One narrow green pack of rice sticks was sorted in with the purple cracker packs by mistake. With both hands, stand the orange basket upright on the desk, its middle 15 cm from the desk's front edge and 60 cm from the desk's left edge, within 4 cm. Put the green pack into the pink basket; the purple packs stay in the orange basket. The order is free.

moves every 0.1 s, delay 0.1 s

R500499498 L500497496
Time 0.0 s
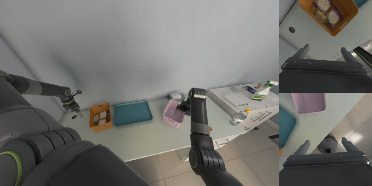C541 R573640341500600500583500444110e559610273 L378652361500600500583500444110e377545309

R500501498 L500499496e498506498
R500507498e500506502 L500505497e498511498
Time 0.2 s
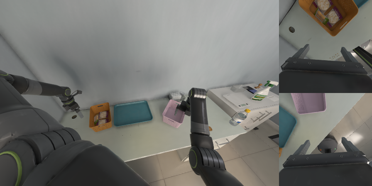C541 R573640341500600500583500444110e559610273 L378652361500600500583500444110e377545309

R500515498e501514502 L500512497e498519498
R500522499e500518501 L500519498e495530494
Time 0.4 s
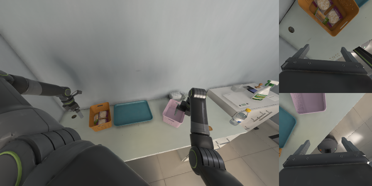C541 R573640341500600500583500444110e559609273 L378652361500600500583500444110e377544309

R500526499e500520501 L501524498e491540490
R500524498e500520501 L501523497e494536492
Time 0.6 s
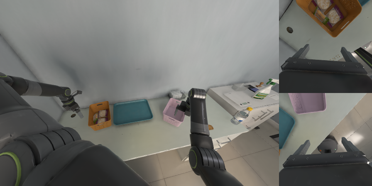C541 R573641341500600500583500444110e559609273 L378652361500600500583500444110e376545308

R500521498e500519501 L500519497e497528496
R501519498e500518501 L500517497e498525498
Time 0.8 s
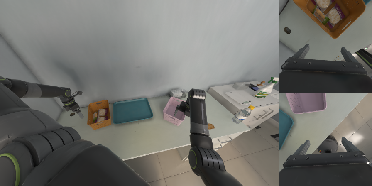C541 R573642341500600500583500444110e559611272 L378653361500600500583500444110e375549306

R501519498e501518502 L500517497e499524498
R501519498e501518502 L500517497e499524499
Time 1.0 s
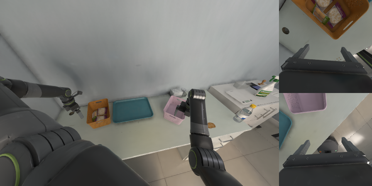C541 R573642341500600500583500444110e559610272 L378653361500600500583500444110e375548306

R500517498e501517502 L500516498e500521500
R500512498e501516503 L500511498e507507508
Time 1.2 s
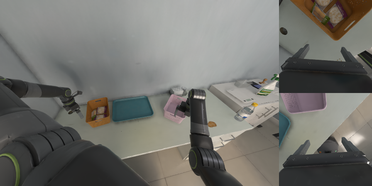C541 R573642341500600500583500444110e559610272 L378653361500600500583500444110e375547307

R500505499 L500504497e506501507
L501498497e500502500
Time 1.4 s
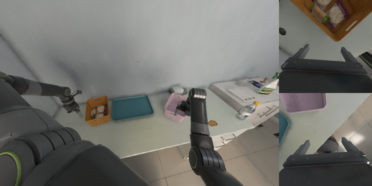C541 R573640341500600500583500444110e559609273 L378652361500600500583500444110e377545308

hold
hold
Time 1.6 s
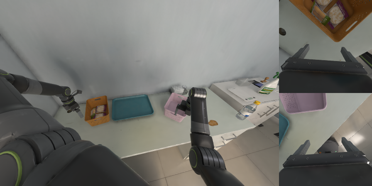C541 R573640341500600500583500444110e559610273 L378652361500600500583500444110e377544309

hold
L507500496502503497460
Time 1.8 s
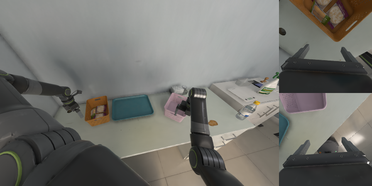C541 R573640341500600500583500444110e559610273 L378652361500600500583500444110e377544309

L514503496503507493460
L520505496505510491460
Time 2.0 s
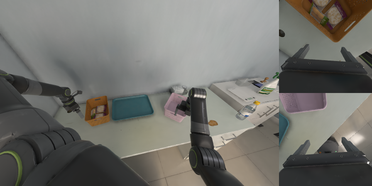C541 R573640341500600500583500444110e559610273 L381653361505600502580497440110e377545308

L524505497507511490500
L525504498508511490500
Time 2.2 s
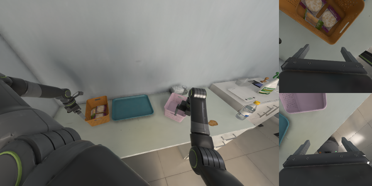C541 R573640341500600500583500444110e559610273 L385654361511599505576495435110e376546307

L526504498509511490500
L527504499509511490460
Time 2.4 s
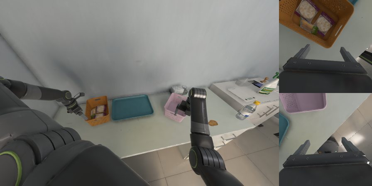C541 R573640341500600500583500444110e559610273 L392656361521597511568494427090e374549305

L527503499509511490460
L526503499510512490468
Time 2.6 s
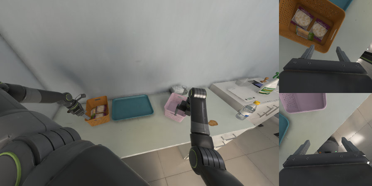C541 R573640341500600500583500444110e559610273 L397657361527595514562493422069e373550304

L526502499510511490500
L527502500510511490500
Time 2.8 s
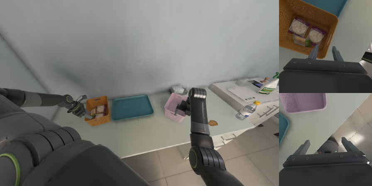C541 R573640341500600500583500444110e559610273 L402658361536592518554495416044e372554301

L527501500511511491500
L527501500511510491500
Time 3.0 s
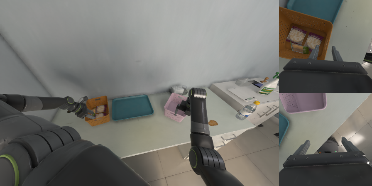C541 R573640341500600500583500444110e559610273 L408659362544587521547498412044e370560298

L525500500511509491500
L522499501510508493500
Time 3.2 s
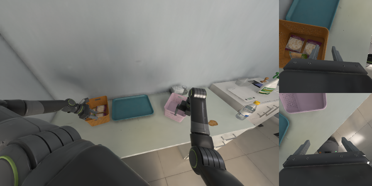C541 R573640341500600500583500444110e559610273 L414659362552582525540502408044e369565296

L517498501508506495500
L509498499
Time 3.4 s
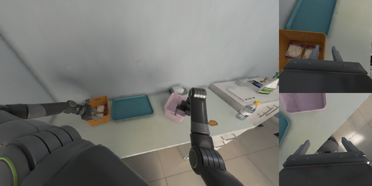C541 R573640341500600500583500444110e559610273 L419659363557577527535507407044e369570294

L503498499502501499500
L500499498
